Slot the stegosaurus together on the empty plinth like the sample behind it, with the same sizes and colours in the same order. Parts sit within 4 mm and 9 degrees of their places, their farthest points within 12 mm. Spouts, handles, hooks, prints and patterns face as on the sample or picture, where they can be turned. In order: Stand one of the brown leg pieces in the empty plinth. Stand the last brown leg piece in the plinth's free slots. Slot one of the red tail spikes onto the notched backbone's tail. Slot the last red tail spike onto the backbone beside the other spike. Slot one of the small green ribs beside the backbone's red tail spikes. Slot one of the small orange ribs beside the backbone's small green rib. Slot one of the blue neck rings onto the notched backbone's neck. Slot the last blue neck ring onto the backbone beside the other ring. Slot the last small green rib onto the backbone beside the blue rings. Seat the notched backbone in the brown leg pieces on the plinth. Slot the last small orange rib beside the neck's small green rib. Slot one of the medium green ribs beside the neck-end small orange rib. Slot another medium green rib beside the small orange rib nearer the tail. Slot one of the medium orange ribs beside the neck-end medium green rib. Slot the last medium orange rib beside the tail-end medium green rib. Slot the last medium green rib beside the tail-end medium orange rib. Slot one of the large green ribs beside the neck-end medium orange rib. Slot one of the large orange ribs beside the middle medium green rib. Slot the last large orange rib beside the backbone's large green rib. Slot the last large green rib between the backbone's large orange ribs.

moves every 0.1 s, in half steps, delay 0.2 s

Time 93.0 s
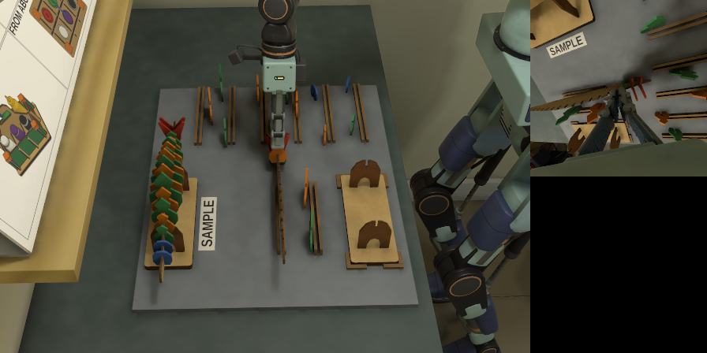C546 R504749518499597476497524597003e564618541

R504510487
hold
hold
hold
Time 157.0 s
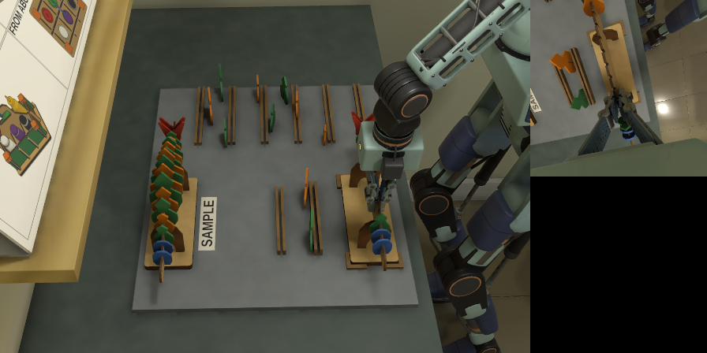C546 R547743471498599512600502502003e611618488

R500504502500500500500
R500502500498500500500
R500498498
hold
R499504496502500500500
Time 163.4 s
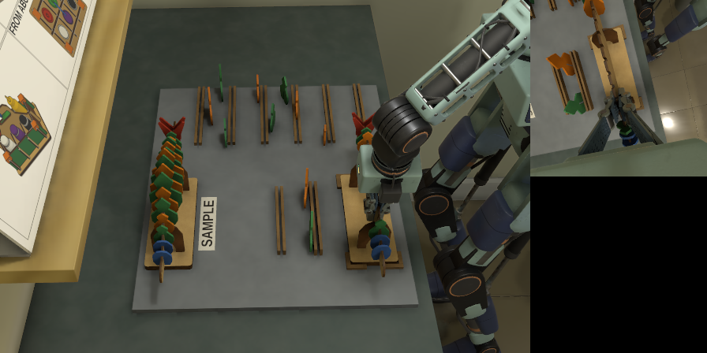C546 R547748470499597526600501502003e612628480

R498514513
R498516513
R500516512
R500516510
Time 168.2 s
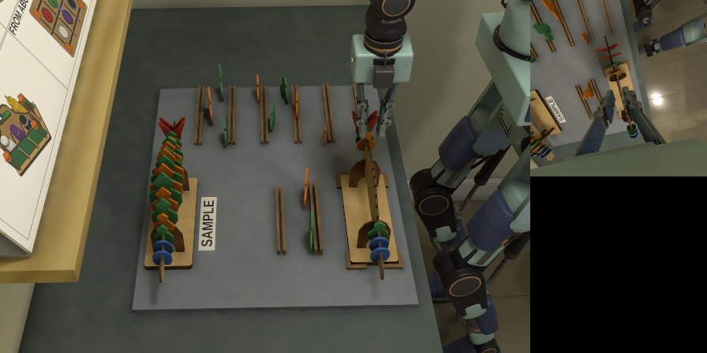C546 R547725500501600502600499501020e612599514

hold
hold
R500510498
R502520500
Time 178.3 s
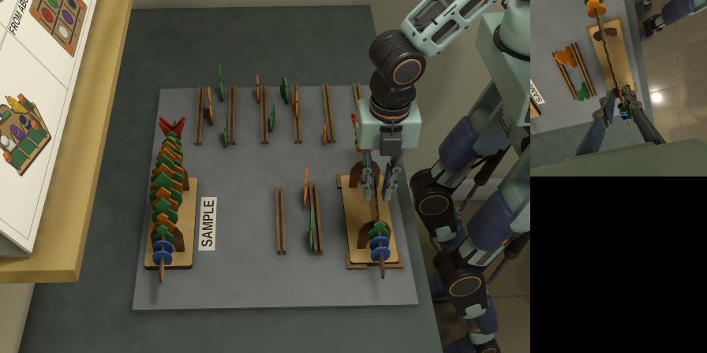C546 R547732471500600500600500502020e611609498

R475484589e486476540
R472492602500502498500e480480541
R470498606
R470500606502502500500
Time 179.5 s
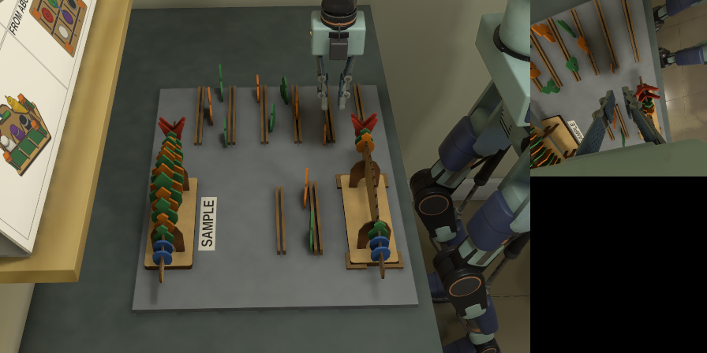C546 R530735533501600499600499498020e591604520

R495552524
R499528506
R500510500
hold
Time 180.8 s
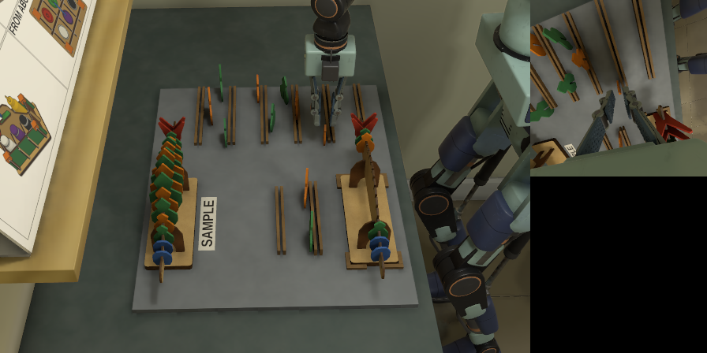C546 R529754538501600500600499498020e577614520

hold
hold
hold
hold
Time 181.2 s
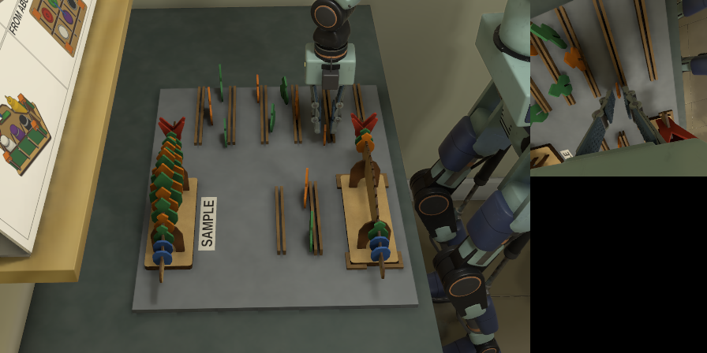C546 R530757538501600500600499498020e576615520

R500500500500500500480
hold
hold
hold
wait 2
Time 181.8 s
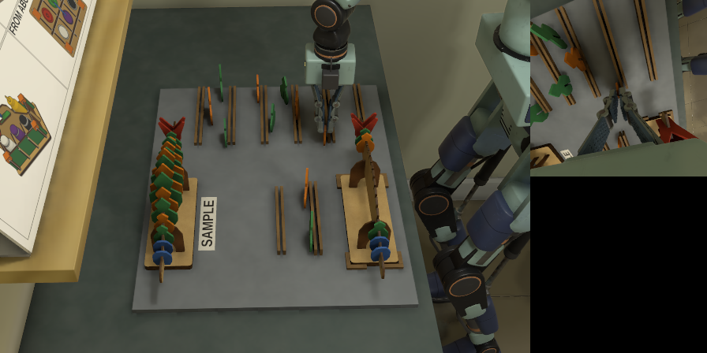C546 R530757538501600500600499498003e576615520

R500492500
R500478500
R501458496500494500500
R502440489500484500500e544470495
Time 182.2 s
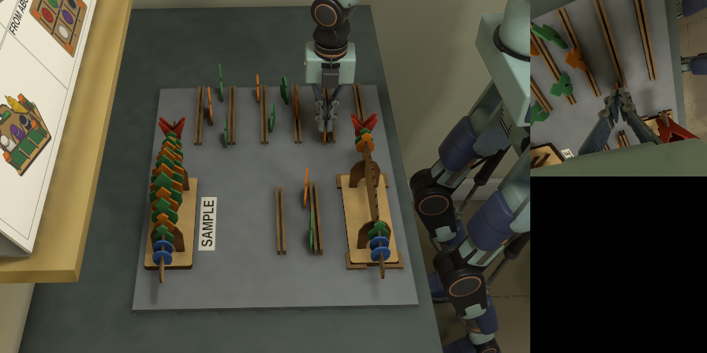C546 R529755539500600500600500497003e577613520

R503430483502476500500
R507432472502468498500
R509440464500464498500
R511446453500462500500
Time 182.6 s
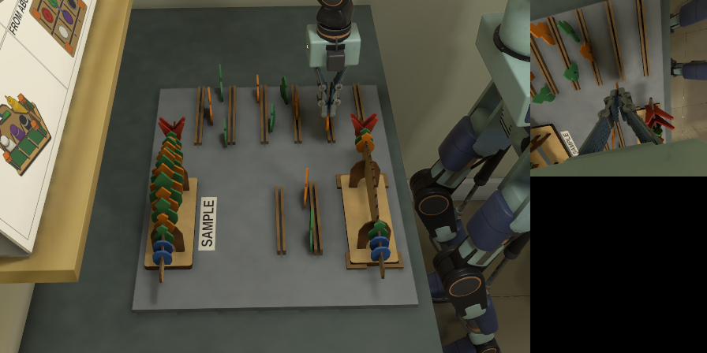C546 R530741535500600500599499515003e588606520

R514452446500464500500
R512460440500464498500
R514468436500464498500
R513474434500464498500
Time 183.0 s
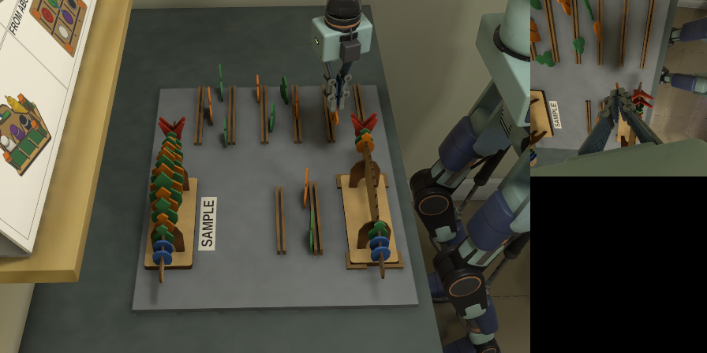C546 R533730524501600500591499542003e597601522

R515478434500464500500
R517480431500464500500
R516482429500464500500
R516484429500462498500
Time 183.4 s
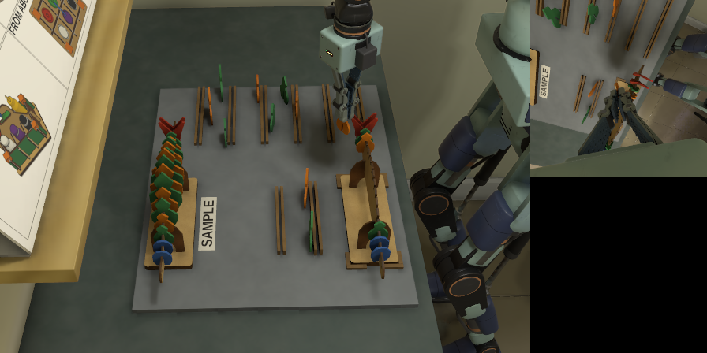C546 R536724509501600501576499565003e603599521

R515486432498464498500
R515486432498464498500
R516486429500464500500
R516488427500462500500
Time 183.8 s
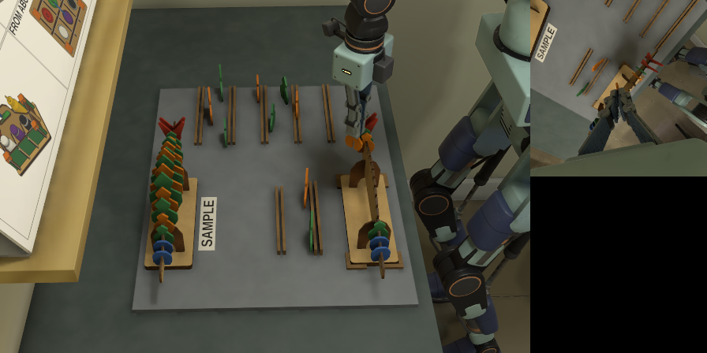C546 R540721494501600501555499583003e605599519

R516490429500462500500
R517492431498464498500
R517498431498466498500
R515504432498464500500e500514469
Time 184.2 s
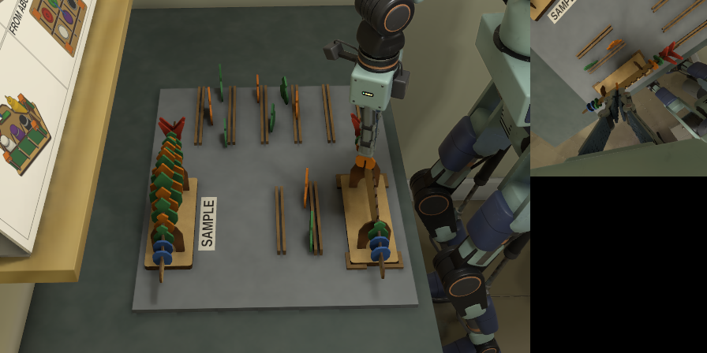C546 R543719478501600501529498596003e605601515

R513516432500464500500
R514532440500468500500
R510542457498476500500
R504538481498488500500
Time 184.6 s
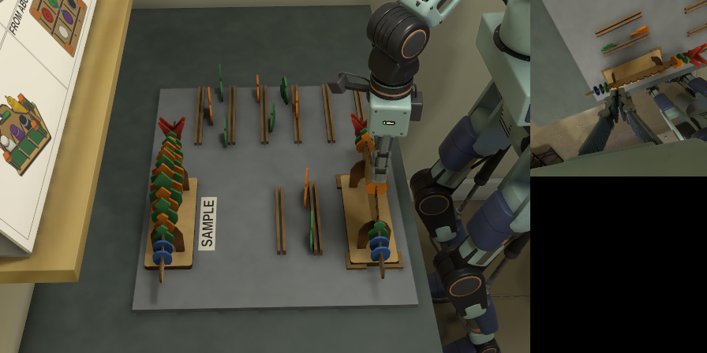C546 R546722464501600502503498600003e604605507

R501524496
R500510500
hold
R500500500
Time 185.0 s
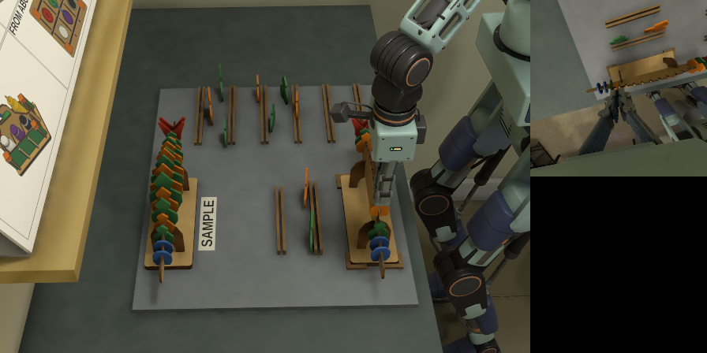C546 R547728461501600501498499600003e603607505

hold
R500502500
R500504502500500502500
R500508502502500502500
R500510500
R500512500
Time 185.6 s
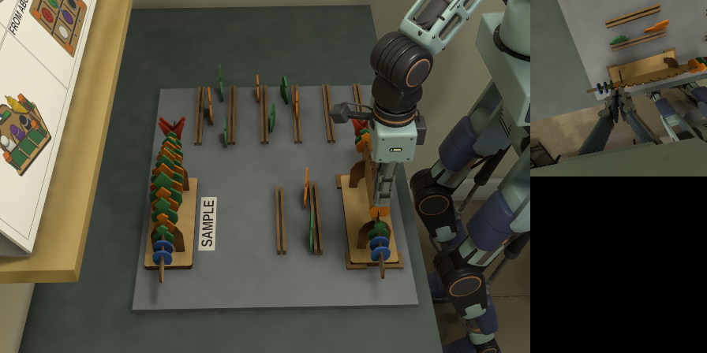C546 R547729461500600501498499600003e603608504

R500512500
R500510500
R500512500
R500512500
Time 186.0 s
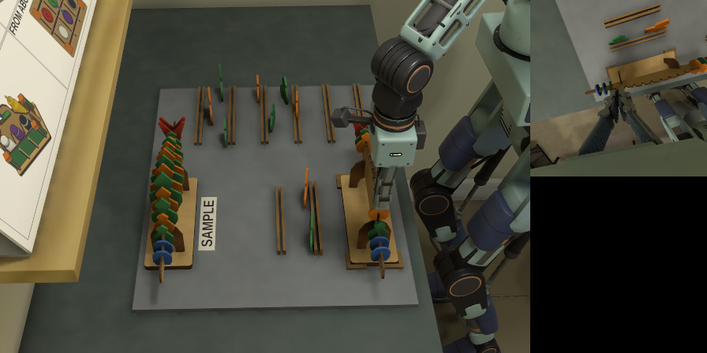C546 R547731461500600502498498600003e602609503

R500512500
R500512500
R500516500
R500512500
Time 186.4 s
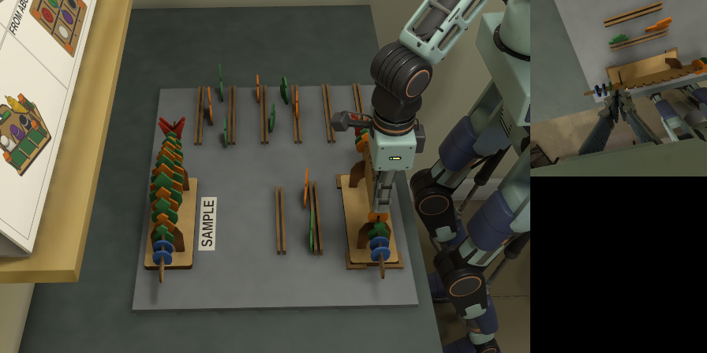C546 R547733461500600502498498600003e601609502

R500512500
R500512500
R500512500
R500512500
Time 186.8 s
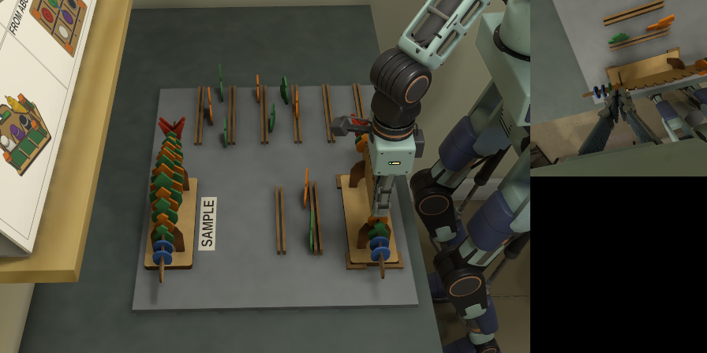C546 R547736461500600502498498600003e601610501

R500512500
hold
R498506500
R498504500
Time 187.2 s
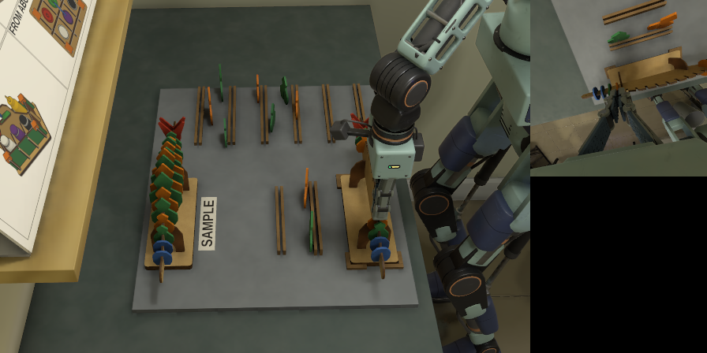C546 R547737461500600502498498600003e600611501

hold
hold
R498502500500500500510
R498498500500500500503
R500488498
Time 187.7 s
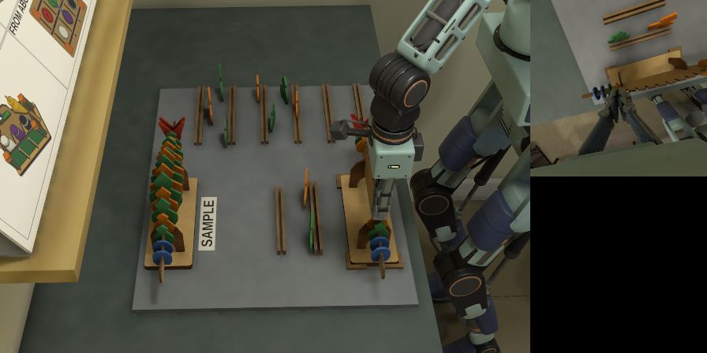C546 R547737461501600502498498600003e600611501

R500476502
R495470515500502502500
R487470537500506500500
R476478564500516500500
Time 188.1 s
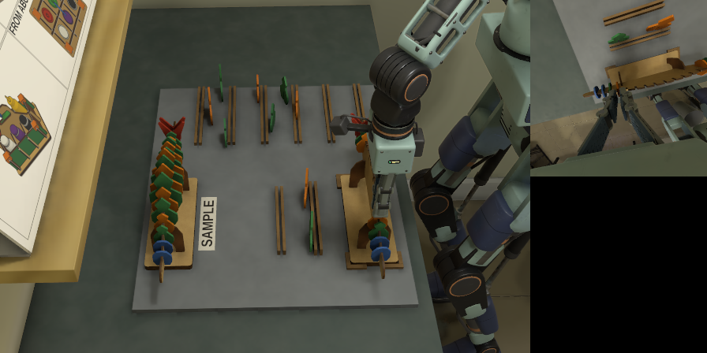C546 R547733463500600502499498600008e601609503

R468488586500528500500
R464496595500532500500
R465500599500534500500
R465504601500534500500
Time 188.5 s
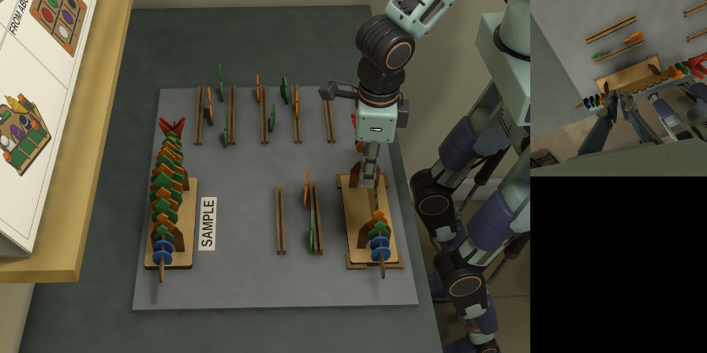C546 R541730479500600502516498599008e600604511

R465506599500534500500e486496521
R465506599500532500500
R466508597502532500500
R465506599502534502500
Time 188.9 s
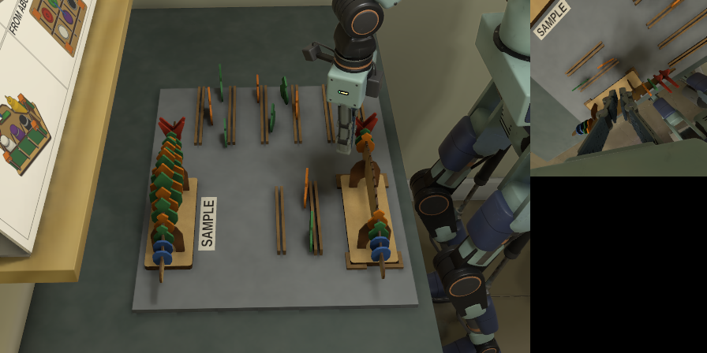C546 R533731501501600501541499591008e596603517

R465508599500534502500
R465508599500534500500
R465506599500534500500
R465506601502534502500
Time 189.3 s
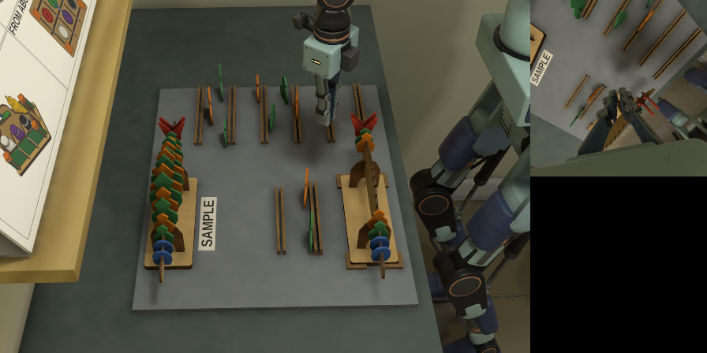C546 R525732523501600500563499578008e590604522

R465506601502534502500
R465508599500534500500
R465508599500532500500
R467510599500532502500e455524521
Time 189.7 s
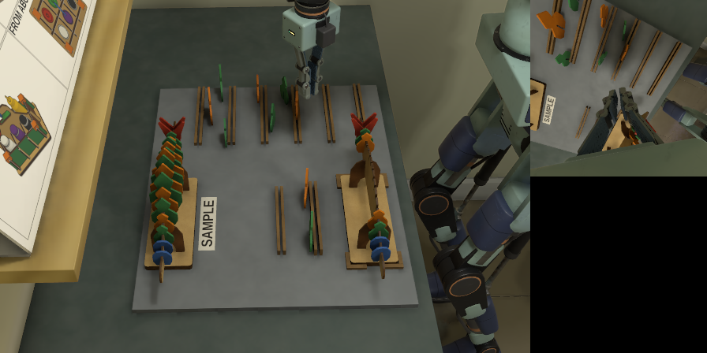C546 R518734545501600500581499559008e581607528

R465512599500532502500
R467518590500530502500
R472524581500526502500
R480524555502514502500
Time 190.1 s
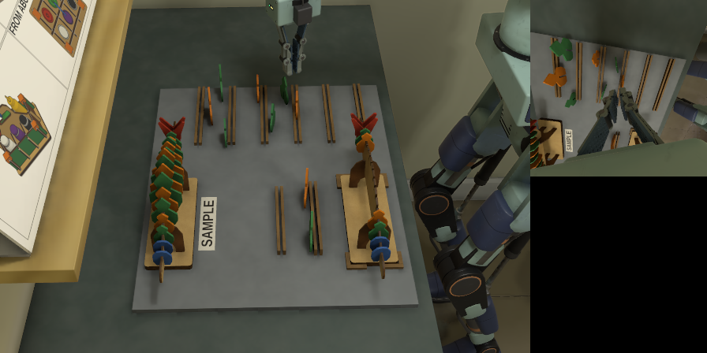C546 R510737566501600500593499538008e571613534

R489522529502506500500
R496512509
R498504502500500502500
hold
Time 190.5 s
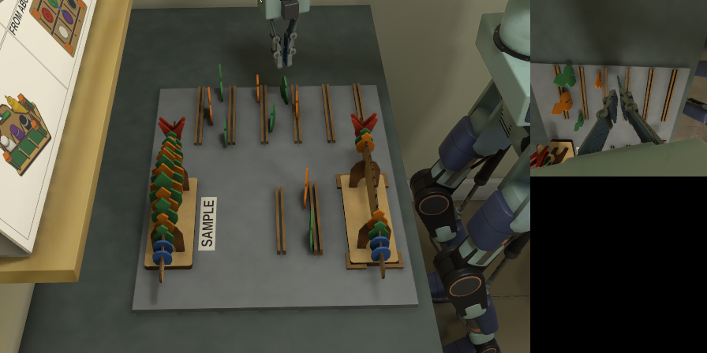C546 R507741574501600500595499531008e565617537

hold
R502512498500498500512
R505524497
R507540494
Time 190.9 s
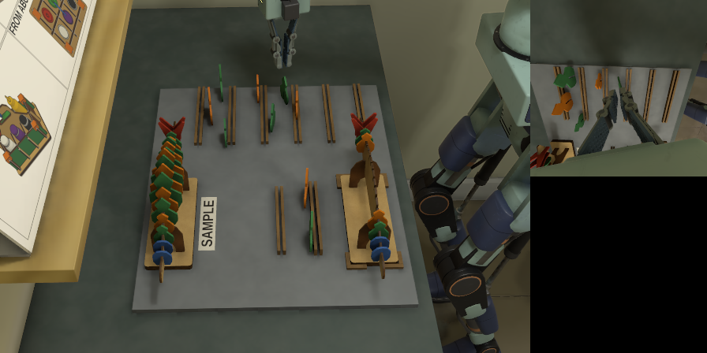C546 R507742574500600500595500532011e565617537

R505548495
R504542499
R502530500
R502516500
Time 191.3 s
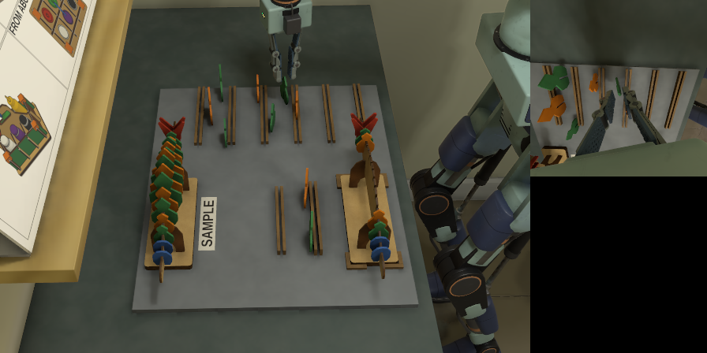C546 R509751573501600500595499532020e562621538

hold
hold
hold
R500498500500500500480
hold
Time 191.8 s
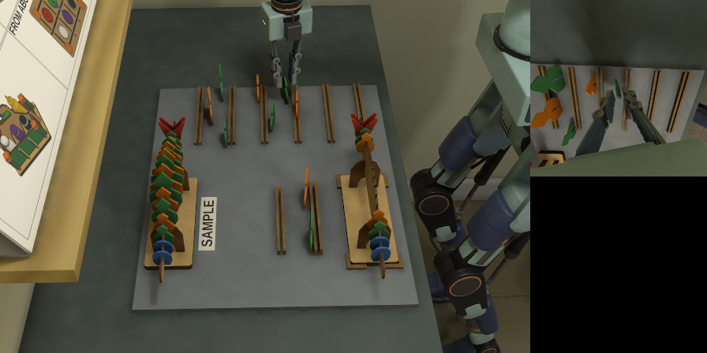C546 R509753573500600500595500532020e561622538

hold
hold
hold
hold
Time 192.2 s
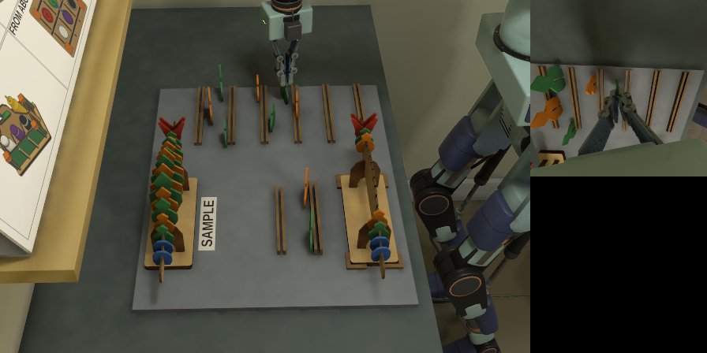C546 R509753573500600500595500532003e561622538

R500494500
R500480500
R500456498500496500500
R500428498500490500500
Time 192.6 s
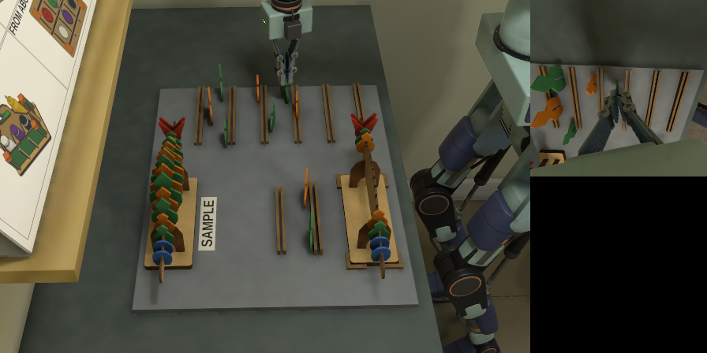C546 R509751573500600500595500532003e562621538

R502408491500484500500
R508402480500476498500
R513404465502472498500
R518414449502470498500
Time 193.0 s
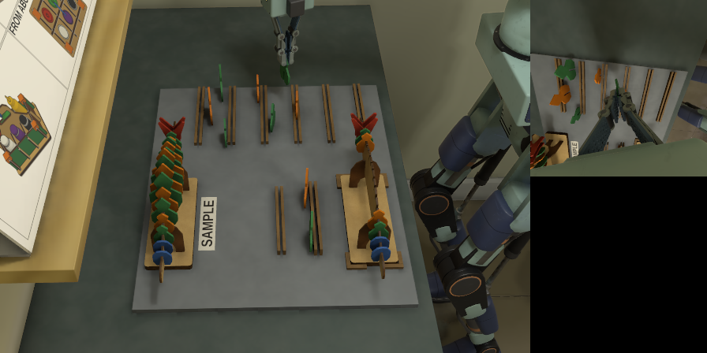C546 R509733571500600500590500543003e572611537

R525430432500470498500
R530448416500470498500e562468481
R534466405500470498500e557474478
R535482401500470498500
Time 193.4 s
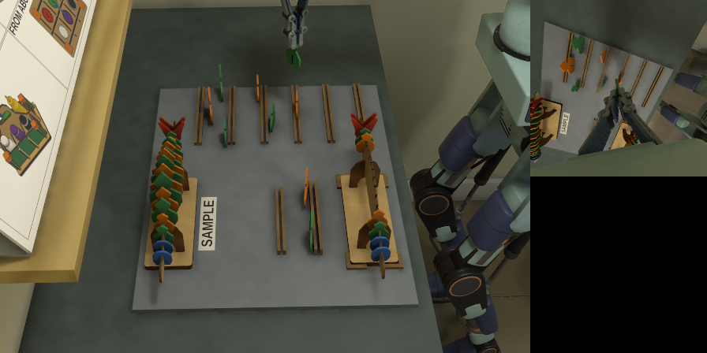C546 R515717557500600501578499562003e587602534

R533494401500470498500
R535500401500470498500
R537502399500470498500
R535504401498472500500
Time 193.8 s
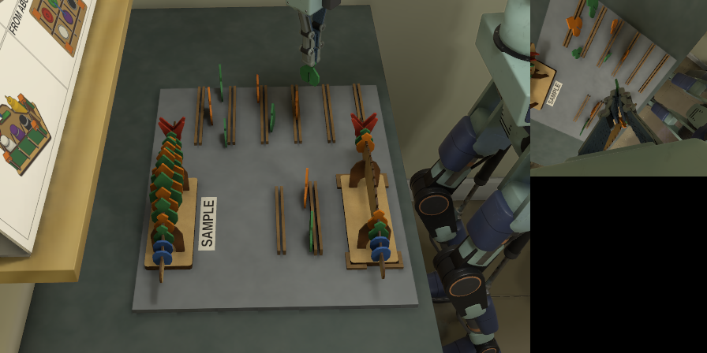C546 R522714535501600502561498579003e596598531

R535502399498470500500
R537502399500470498500
R537502399500470498500
R535504401498470498500
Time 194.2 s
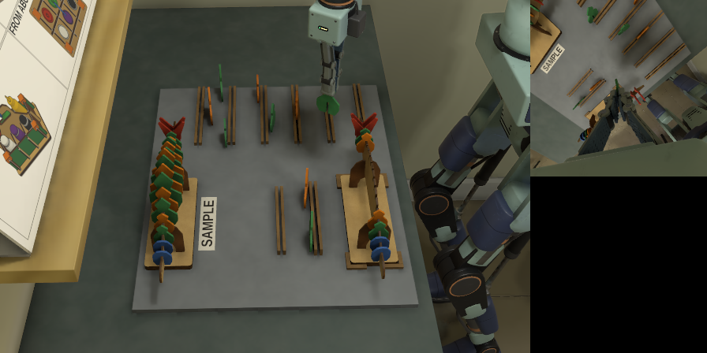C546 R530715513500600502542498591003e602597527

R535504401498470500500
R535504399500470500500
R535506399500470500500e511512461
R535508401498472498500
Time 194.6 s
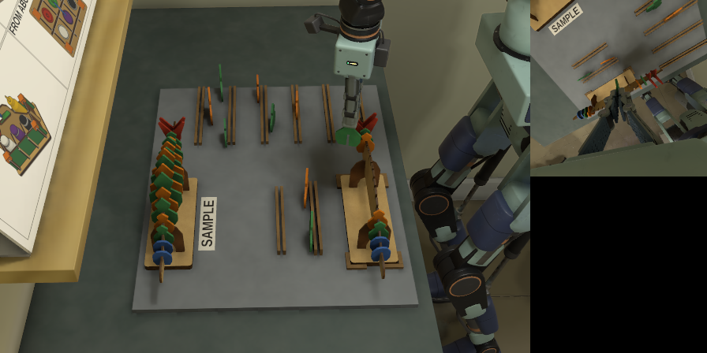C546 R538716491500600502520498598003e604598522

R534512405498474498500
R530520414500478500500
R523526434500486500500
R513526465498494500500
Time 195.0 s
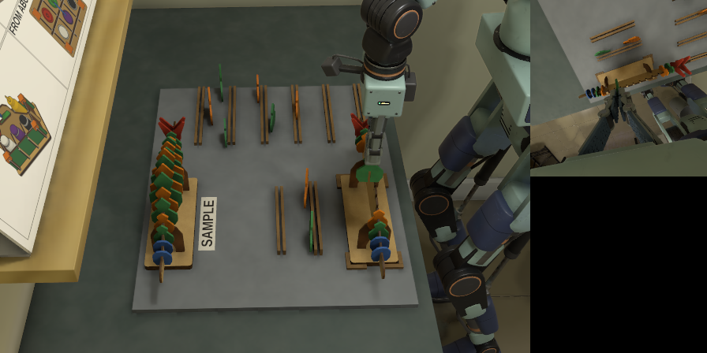C546 R545719471501600502501498600003e605602513

R504520489
hold
hold
hold
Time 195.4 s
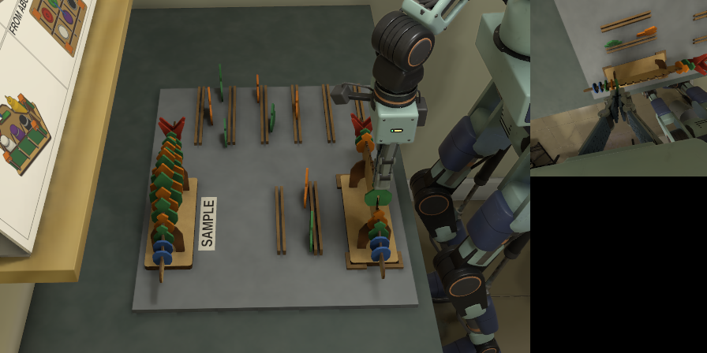C546 R547723466500600502498498600003e604604509

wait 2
R500504502
R500508502
R500510502
R500512500
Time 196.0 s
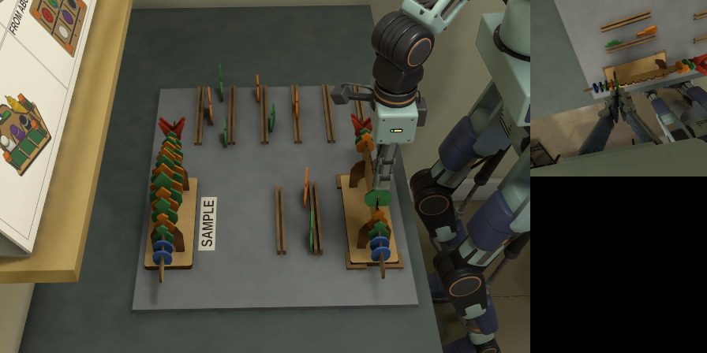C546 R547723466500600502498499600003e604604509

R500512500
R500512500
R500512500
R500512500
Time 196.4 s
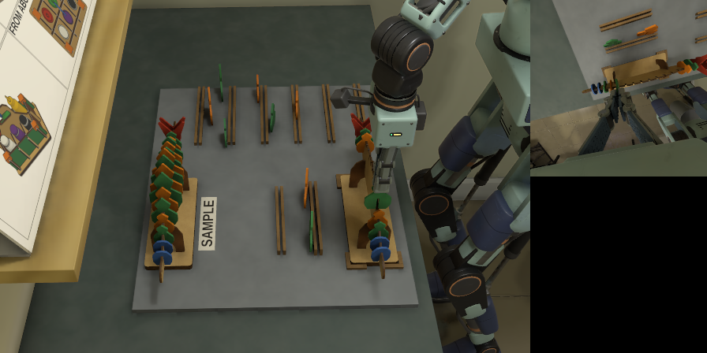C546 R547726466500600501498499600003e603605509

R500512500
R500514500
R498516500
R498512500
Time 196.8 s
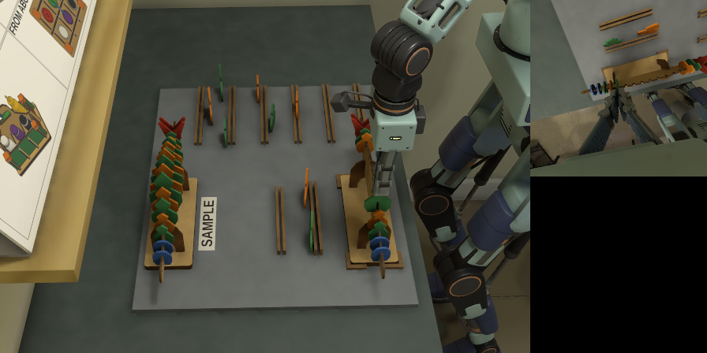C546 R547728466500600501498499600003e603605508

R498512500
R500512500
R500512500
R500512500
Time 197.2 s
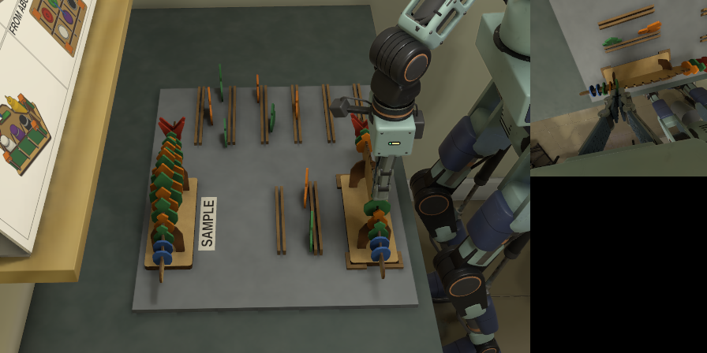C546 R547730466501600501498499600003e602606507

R500514500
R500514500
R500512500
R498512500
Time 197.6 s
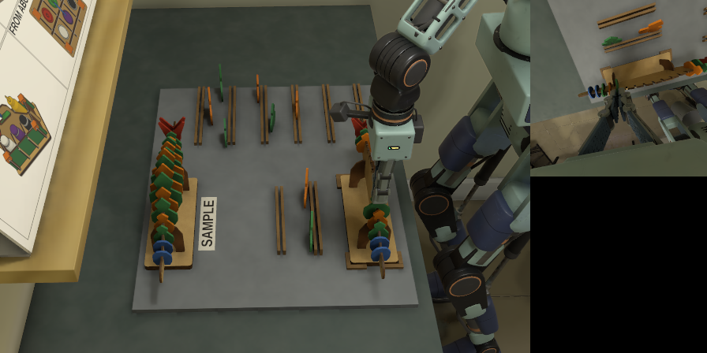C546 R547733466501600501498499600003e601607506

R498514500
R500518500
R500514500
R502508500
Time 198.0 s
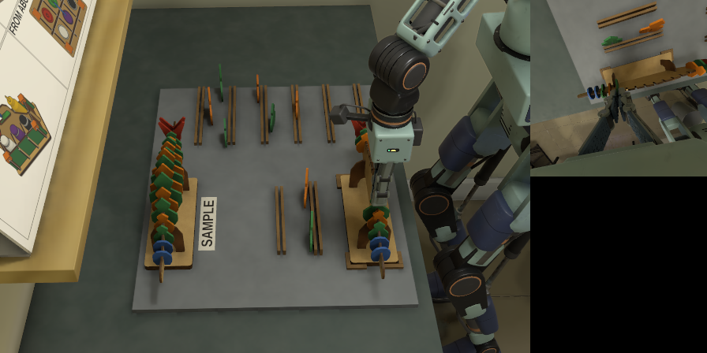C546 R547734466500600501498499600003e600608505

R502504500
R500502500
hold
R500502500
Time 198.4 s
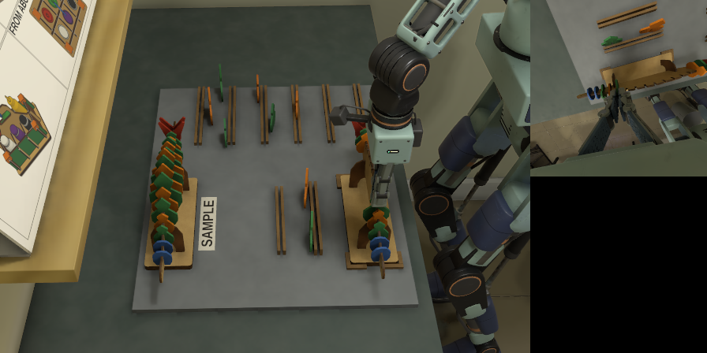C546 R547734466500600501498499600003e601608505

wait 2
R500502500500500500510
R500502500500500500503
R502492500
R502478500
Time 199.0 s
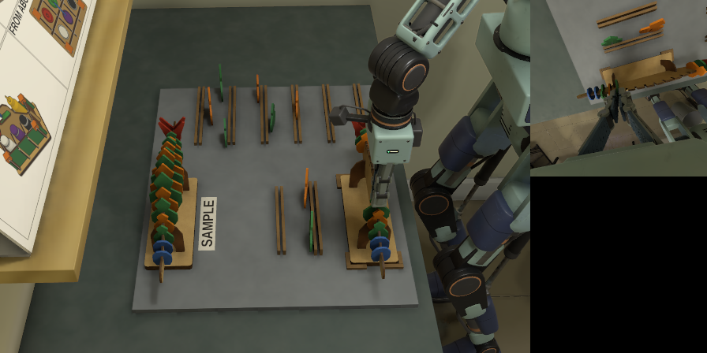C546 R547734466500600501498499600012e600608505

R496468503
R490464510500502500500
R477472525500510500500
R458482543500522500500
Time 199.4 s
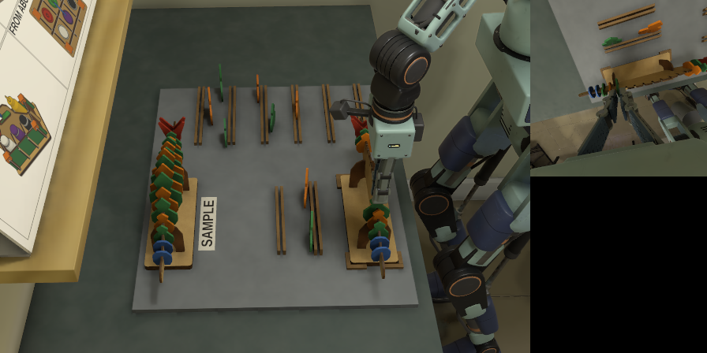C546 R547729467500600501498499600008e602605508

R444494554500530500500
R440500557500534500500
R442504557500536500500
R442506559500536500500
